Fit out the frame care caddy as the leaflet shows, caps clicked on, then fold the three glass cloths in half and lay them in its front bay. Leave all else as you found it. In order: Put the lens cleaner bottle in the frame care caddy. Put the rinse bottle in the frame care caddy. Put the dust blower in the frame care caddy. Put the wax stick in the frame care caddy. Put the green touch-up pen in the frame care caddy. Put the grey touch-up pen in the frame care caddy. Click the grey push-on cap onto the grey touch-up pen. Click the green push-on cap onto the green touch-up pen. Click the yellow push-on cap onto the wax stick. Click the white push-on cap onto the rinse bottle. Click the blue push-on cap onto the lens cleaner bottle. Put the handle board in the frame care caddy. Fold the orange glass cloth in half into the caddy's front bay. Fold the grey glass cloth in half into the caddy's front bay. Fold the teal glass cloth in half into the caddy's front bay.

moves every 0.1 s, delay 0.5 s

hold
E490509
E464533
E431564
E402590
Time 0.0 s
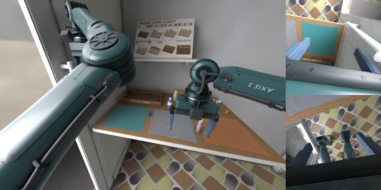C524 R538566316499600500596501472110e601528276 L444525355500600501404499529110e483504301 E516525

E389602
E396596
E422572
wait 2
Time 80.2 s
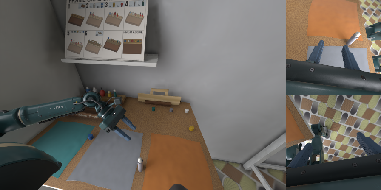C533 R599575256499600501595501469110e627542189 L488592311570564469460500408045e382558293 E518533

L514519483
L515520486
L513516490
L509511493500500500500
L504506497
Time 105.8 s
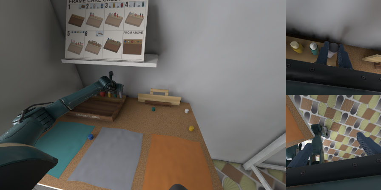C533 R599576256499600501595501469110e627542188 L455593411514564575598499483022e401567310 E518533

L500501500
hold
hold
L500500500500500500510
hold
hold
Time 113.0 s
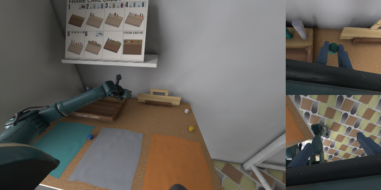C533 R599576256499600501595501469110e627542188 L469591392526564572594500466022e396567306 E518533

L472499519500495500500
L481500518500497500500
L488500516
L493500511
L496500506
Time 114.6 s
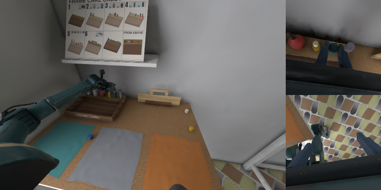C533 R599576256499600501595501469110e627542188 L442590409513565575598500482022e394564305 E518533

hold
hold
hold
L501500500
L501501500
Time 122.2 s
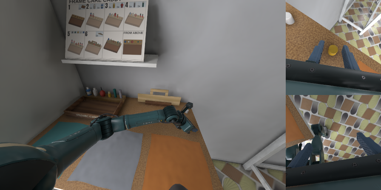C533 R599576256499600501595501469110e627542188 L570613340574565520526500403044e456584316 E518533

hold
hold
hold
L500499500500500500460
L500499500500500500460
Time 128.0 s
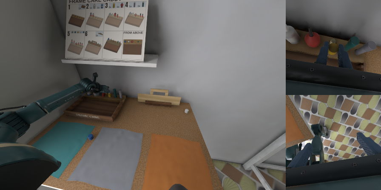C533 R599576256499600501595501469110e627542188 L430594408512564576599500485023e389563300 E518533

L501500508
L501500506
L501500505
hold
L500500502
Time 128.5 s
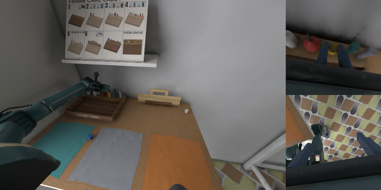C533 R599576256499600501595501469110e627542188 L430595413512564576599500485023e392565303 E518533

hold
L500500500
hold
hold
hold
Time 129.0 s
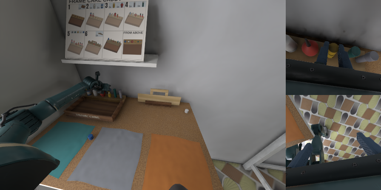C533 R599576256499600501595501469110e627542188 L431595415512564576599500485023e394565305 E518533

L500501499
L500503499
L500505500
L500506500
L501506500
L500505500
L500505500
L500505500
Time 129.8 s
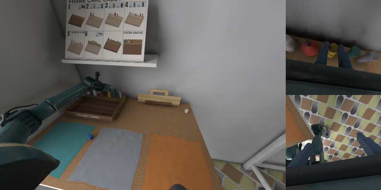C533 R599576256499600501595501469110e627542188 L431596415512564576599500485023e394565304 E518533

L500505500
L500505500
L500508500
L500510500
L500511500
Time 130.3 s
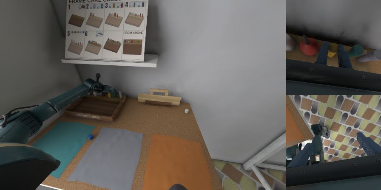C533 R599576256499600501595501469110e627542188 L431599415512564576599500485023e394566304 E518533

L500500500499500500500
hold
hold
hold
hold
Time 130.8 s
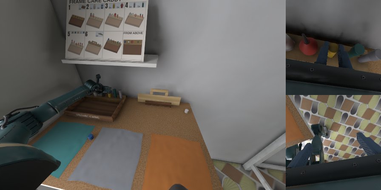C533 R599576256499600501595501469110e627542189 L431599415512563577599500485023e394567304 E518533

hold
L500501500500500500510
L500501500500500501509
hold
L500499500500500500500
hold
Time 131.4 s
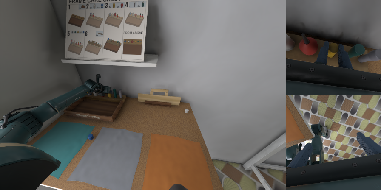C533 R599576256499600501595501469110e627542188 L431599415512564576599500485023e394567304 E518533

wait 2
L498498491
L498497481
L502496473500501500500
L510496471500503500500
L524499475499505500500
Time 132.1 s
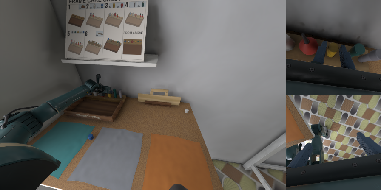C533 R599576256499600501595501469110e627542188 L431599415512564576599500485032e394567304 E518533

L537501481499507500512
L543502484500509500500
L544502485500509500500
L544502485499508500500
L544502486499508499500
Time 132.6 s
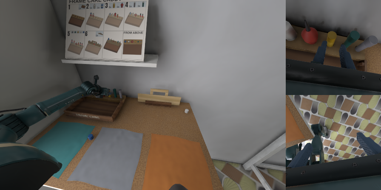C533 R599576256499600501595501469110e627542188 L433598403513564576598501482032e387564297 E518533

L544502486500509499500
L543502485500509500500e513506510
L543501485500509500500
L543501486500508500500
L544502487500508500500
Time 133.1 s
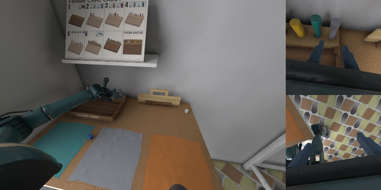C533 R599576256499600501595501469110e627542188 L456598395525564573595500467044e392569301 E518533

L545503489500508500500
L544504492500506500500
L544505494500505500500
L544505496500505500500
L544505497500505500500
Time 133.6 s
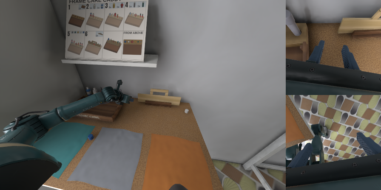C533 R599576256499600501595501469110e627542188 L480599387536564568588500453044e401574307 E518533

L545506496500505500500e532504512
L545505496500505499500
L544505496500505499500
L545505496500505500500
L545505496500505500500
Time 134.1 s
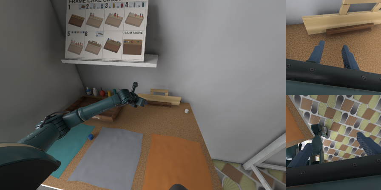C533 R599576256499600501595501469110e627542188 L504602383543564563582500443044e417579314 E518533

L544505497500505500500
L544506497500505500500
L545505496500505500500
L544505496500505500500
L544505496500505500500
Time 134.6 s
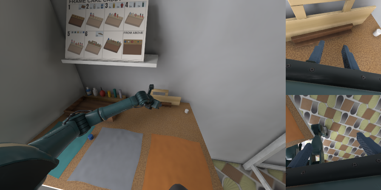C533 R599576256499600501595501469110e627542188 L529605381549564559576500436044e436581318 E518533

L544505496500505500500
L544505496500505499500
L539504497500504499500
L531504497500504500500
L523502498501503500500
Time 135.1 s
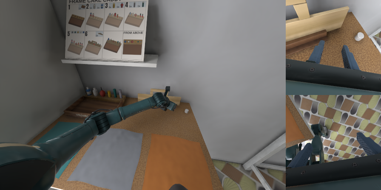C533 R599576256499600501595501469110e627542188 L553608379554565553570500429044e457579319 E518533

L515502499
L507501500
L502500500
hold
hold
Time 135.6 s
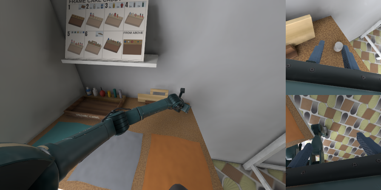C533 R599576256499600501595501469110e627542188 L574610378559565549564500423044e476575315 E518533

hold
L500502500
L501504500500501500500
L501505500
L501505500
L501506500
L501505500
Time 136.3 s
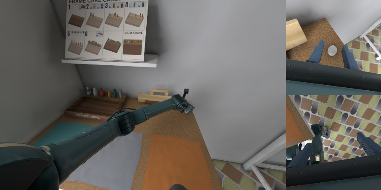C533 R599576256499600501595501469110e627542188 L577610377559564549564500423044e478574314 E518533

L500505500
L500505501499500500500
L500505501
L501504500
hold
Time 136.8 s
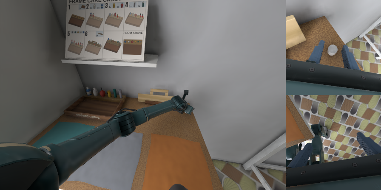C533 R599576256499600501595501469110e627542188 L577613377560564548563500422044e479575313 E518533

hold
hold
L500500500500500500460
L500501500500500500460
L500501500500500500462
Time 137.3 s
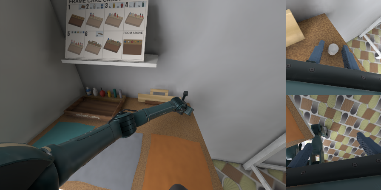C533 R599576256499600501595501469110e627542188 L578616377560564548563499422044e480575313 E518533

L500500500
hold
hold
hold
hold
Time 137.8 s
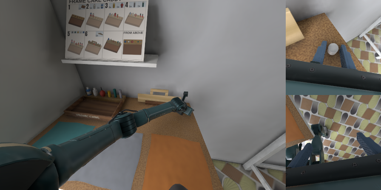C533 R599576256499600501595501469110e627542188 L578616377560564548563499422024e480575313 E518533

L498491499
L495482498
L487477498500499500500
L477478499500497500500
L465484501500495500500
L457490502500494500500
L454492503500494500500
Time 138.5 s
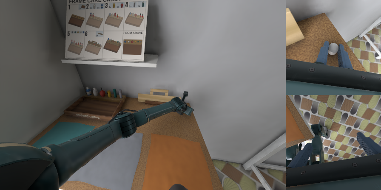C533 R599576256499600501595501469110e627542188 L577613377560564548563499422023e478575314 E518533

L456492503500494500500
L456493503500494500500
L455493503499494500500
L454493503499494500500
L455493503500494500500
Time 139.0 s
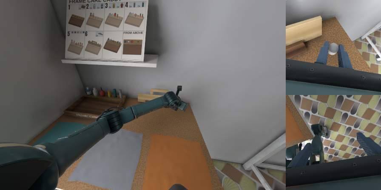C533 R599576256499600501595501469110e627542188 L560604377556564553569500427023e458578319 E518533

L456493503500494501500
L456493503500494501500
L455492503500494500500
L455493503499493500500e466493494
L455493503499493500500
